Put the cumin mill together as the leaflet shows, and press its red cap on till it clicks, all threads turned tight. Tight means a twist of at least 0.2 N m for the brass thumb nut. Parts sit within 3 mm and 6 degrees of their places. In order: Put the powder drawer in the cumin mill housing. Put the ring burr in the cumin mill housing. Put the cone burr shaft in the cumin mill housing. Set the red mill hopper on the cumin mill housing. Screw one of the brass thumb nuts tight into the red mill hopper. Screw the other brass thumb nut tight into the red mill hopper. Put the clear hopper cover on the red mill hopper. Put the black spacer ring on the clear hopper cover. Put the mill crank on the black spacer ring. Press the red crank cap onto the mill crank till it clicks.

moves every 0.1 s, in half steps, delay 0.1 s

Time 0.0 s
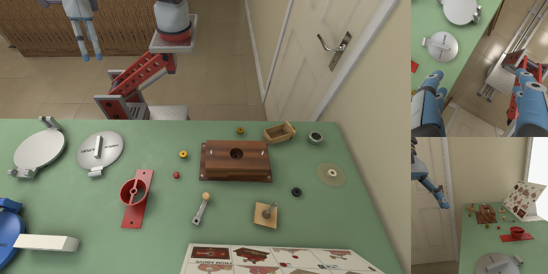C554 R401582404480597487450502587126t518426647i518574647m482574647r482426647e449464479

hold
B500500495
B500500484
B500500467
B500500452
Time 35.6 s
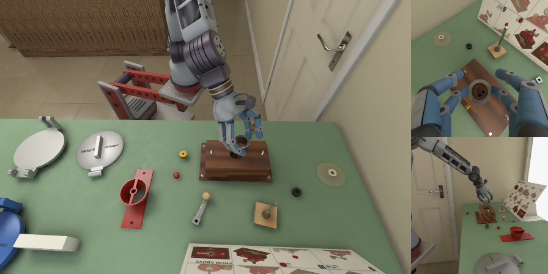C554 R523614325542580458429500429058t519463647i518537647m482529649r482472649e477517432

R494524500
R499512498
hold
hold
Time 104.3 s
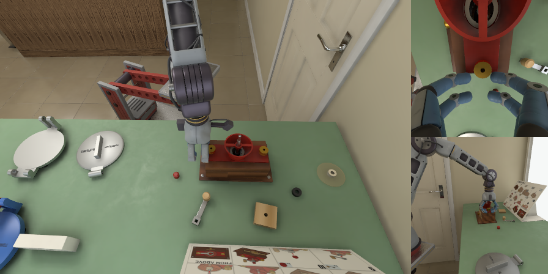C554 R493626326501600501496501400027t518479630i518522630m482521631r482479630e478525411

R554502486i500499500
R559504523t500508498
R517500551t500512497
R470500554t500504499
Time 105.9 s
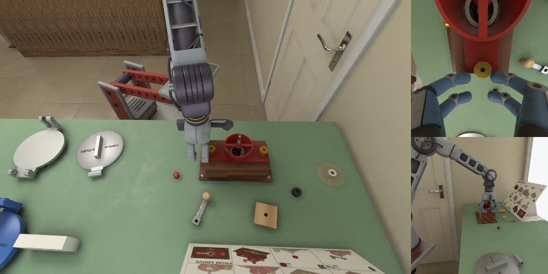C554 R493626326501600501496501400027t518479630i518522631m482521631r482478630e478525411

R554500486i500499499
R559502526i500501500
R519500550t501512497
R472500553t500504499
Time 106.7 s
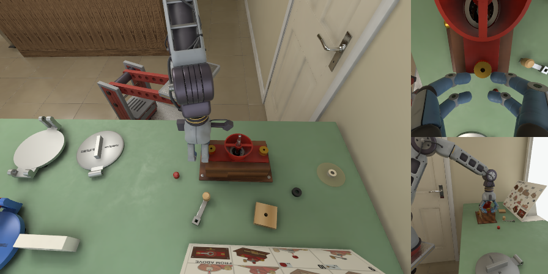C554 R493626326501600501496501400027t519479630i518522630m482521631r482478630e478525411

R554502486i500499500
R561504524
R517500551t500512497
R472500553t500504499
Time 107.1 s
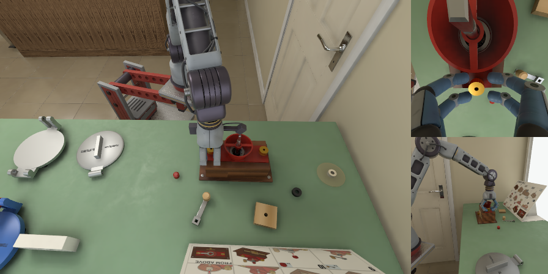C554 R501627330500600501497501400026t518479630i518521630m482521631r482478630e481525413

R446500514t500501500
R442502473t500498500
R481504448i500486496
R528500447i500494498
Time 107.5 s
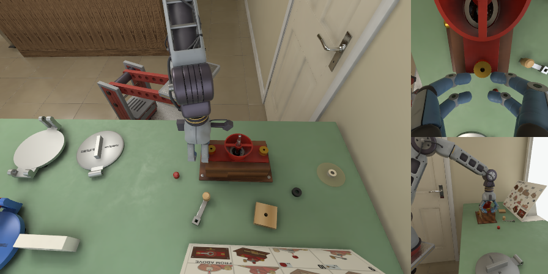C554 R493626326501600501496501400028t518479630i518522631m482521631r482478630e478525411

R555500487i500499500
R561504524t500508499
R517500551t500512497
R470500554t500504499
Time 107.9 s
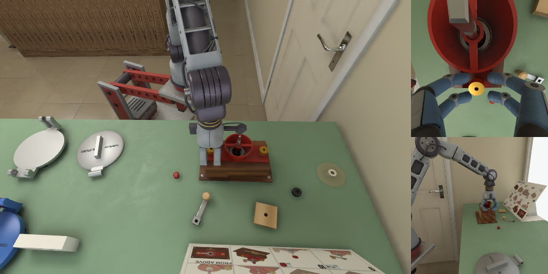C554 R501627330500600501497501400026t518479631i518521630m482521631r482478630e481525413

R446498514t501500500
R442502473t500499500
R481504448t500499500i500485496
R528500447i500494498
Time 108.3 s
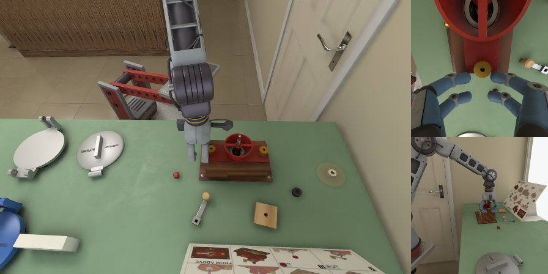C554 R493626326501600501496501400027t518479630i518522631m482521631r482478630e478525411

R554500486i500499500
R559504520
R518500527t500512496
R475500514t500504499i500501500
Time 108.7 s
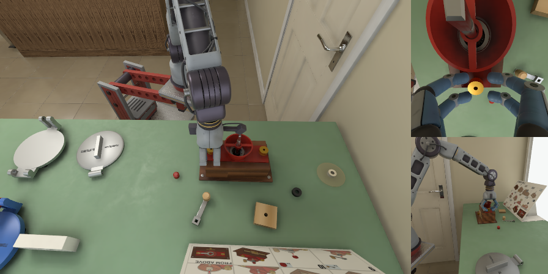C554 R501626328500600500497500400026t518479630i518521631m482522631r482478630e481525412

R469500503t500501500
Rt500499501
hold
Rt500499500
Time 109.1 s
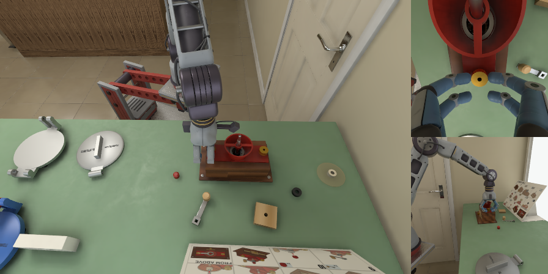C554 R497626328500600500496500400026t518479631i518521631m482522631r482478630e479525412

R504500499
R523500499
R534500503
R510500521
R472500535
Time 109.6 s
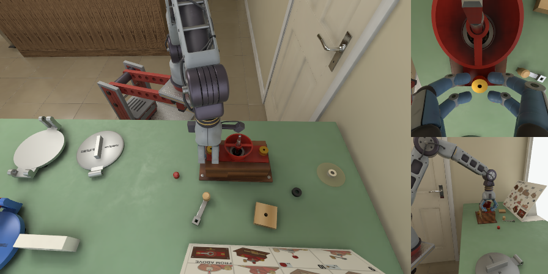C554 R502627329500600500496500400027t518479631i518521631m482522631r482478630e481525413

R448498510
R446502478
R483504456i500488496
R527502455i500496499
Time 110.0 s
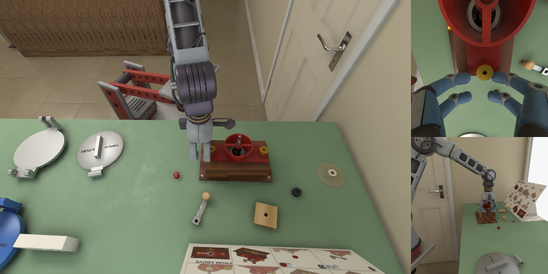C554 R493626328501600500496500400029t518479631i518523631m482522631r482478630e478525412

R551502488i500499500
R554502520t500507498
R515500542t500510497
R473500545t500503499i500501500
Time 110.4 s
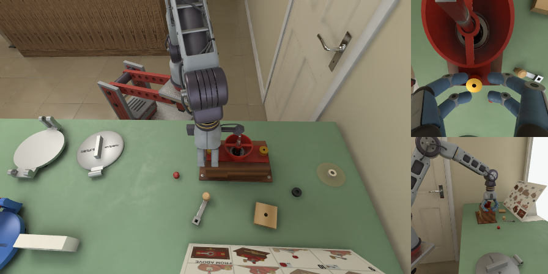C554 R502626328500600500497500400027t518478631i518521630m482522631r482478630e481525413

R449500512t501500500
R448502479t500499501i500493498
R485502458i500489497
R527500455i500496499
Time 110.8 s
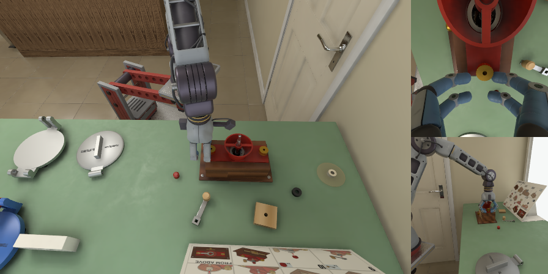C554 R493626328501600500496500400028t519479631i518523631m482522631r482478630e478525412

R551502488i500499500
R551504519
R515500542t501510496
R473500545t500503499
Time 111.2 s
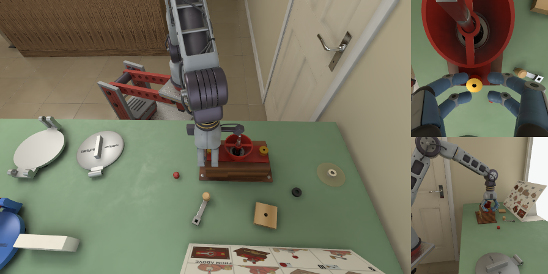C554 R502627328500600500497500400027t518478631i518521631m482522631r482478630e481525413

R449498512t500500499
R442502479t500499500
R479504457i500489496
R527500455i500496499
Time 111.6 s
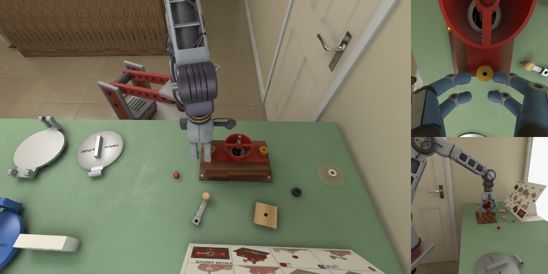C554 R493626328501600500496500400028t518479630i518523631m482522631r482478630e478525412

R551500488i500499500
R555500521t500507498
R520500541t500510497
R473500545t500503499
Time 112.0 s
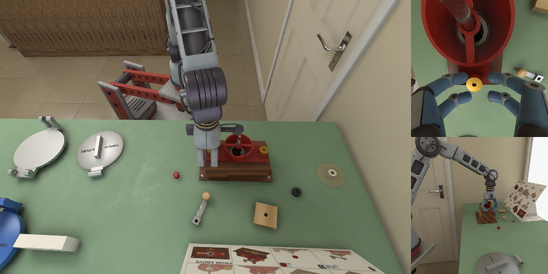C554 R502627328500600500497500400027t518478631i518521631m482522631r482478630e481525413

R449498512t500499500
R439500478t500499500
R462504456i500491497
R518500456500502500500
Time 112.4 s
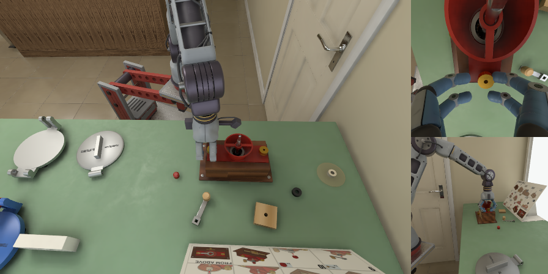C554 R493626328500600500497500400029t518479630i518524631m482522631r482478630e478525412

R551502488500490500500i500499499
R557500517499480498500
R520500517498472501500t500510497i500501500
R477500504500466500500t500503499
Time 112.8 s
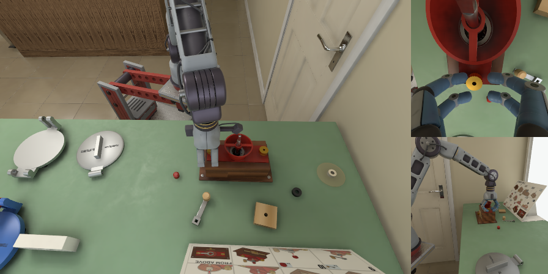C554 R502626327500600500508500400028t518478631i518521630m482522631r482478630e481526412

R472500495500462500500
R489500494500464500500t500499500
R502500496500478500500
R502500499
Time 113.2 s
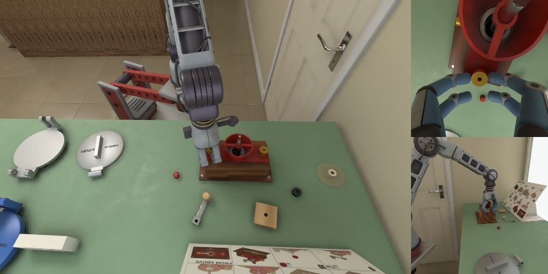C554 R497627326500600500533500406026t518479630i518521630m482522631r482478630e480526411

hold
hold
Rt500503500i500497500m500496500r500503500
Rt500507500i500494500m500495500r500507500
Rt500504500i500494500m500495499r500510500
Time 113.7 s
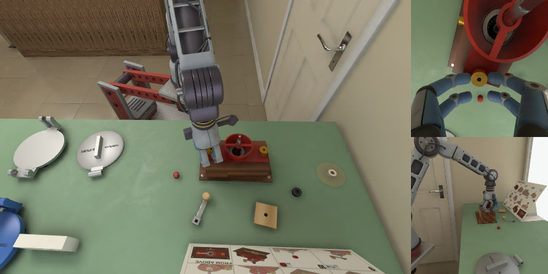C554 R498626326500600500534500406023t518481631i518520630m482519631r482481630e480526411

Rt500498500i500501500m500495500r500505500
Rm500495500r500504500
Rt500499499i500499499m500498500r500501500
Rt500507497i500489495m500492495r500509495
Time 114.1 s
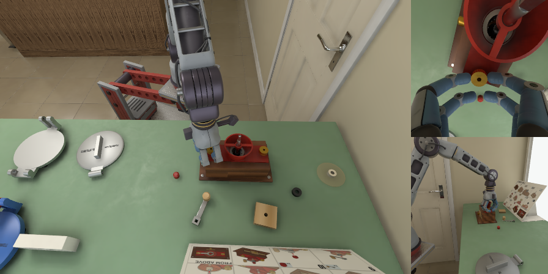C554 R498626326500600500534500406025t518479630i518520631m482514631r482487631e480526411

Rt500514493i500479489m500484489r500518488
Rt500517491i500474484m500479485r500522484
Ri500475485m500485490r500515490
Rt500518491i500474485m500484491r500516491
Ri500473484
R498500501500508500500t501517490i500474484r500515490
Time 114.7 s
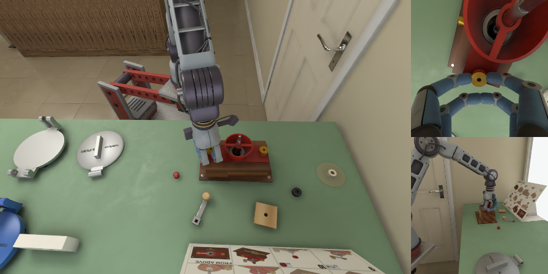C554 R498626326500600500533500406020t518482630i518518631m482507627r482496626e480526411

R497502503500520500500t501515491i500476486m500486491r500513491
R497502505500536500500t500514492i500478487m500488492r500511492
R499502508500550500500t499513493i500479488m500490493r500510493
R501500510500560500500t499512493i500480489m500490494r500510494
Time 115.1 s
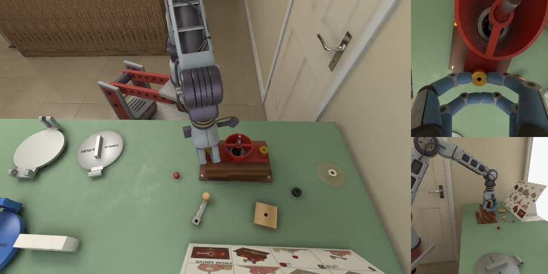C554 R497626327500600500515500401019t519483630i518518631m482507627r482496627e480525412

R501500510500566500500t500511494i500481490m500491495r500509495
R499500511500568500500m500492495r500508495
R501500510501566502500t501511494i500482490
R501502510501558502500t500510495i500483491m500493496r500507496
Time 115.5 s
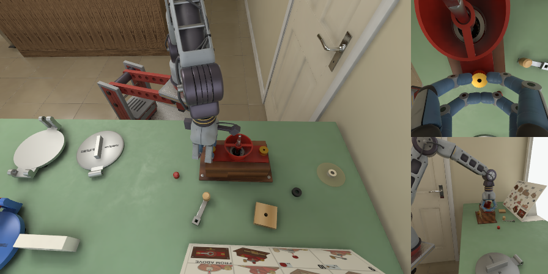C554 R498626329501600500469500405020t518483631i518518631m482507627r482496627e480524413

R502502509500548500500t500509495m500494496r500506496
R501500507500536500500i500484492
R500500506500524500500
R497502505502514499500
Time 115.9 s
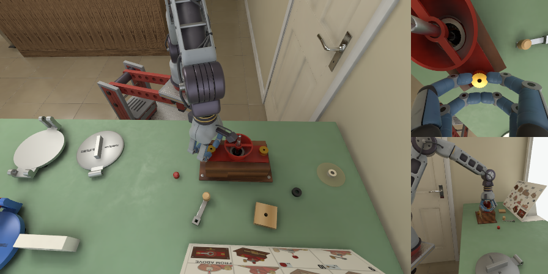C554 R499626330500600500441500419020t518483631i518518631m482507627r482496627e480524414

hold
hold
R495502507501516502500
R497502508501528502500m500494497r500505497
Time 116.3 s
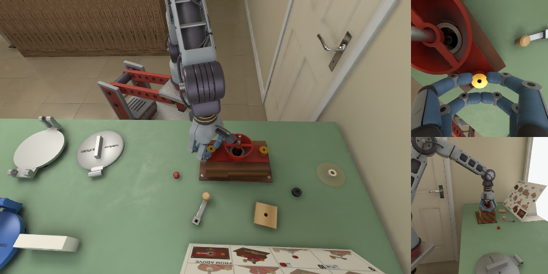C554 R499626330501600500437501422020t518482631i518518631m482507627r482496627e480524414

R498500507500522500500
hold
hold
R497500503500502500500t500507496i500488494m500496497r500504497
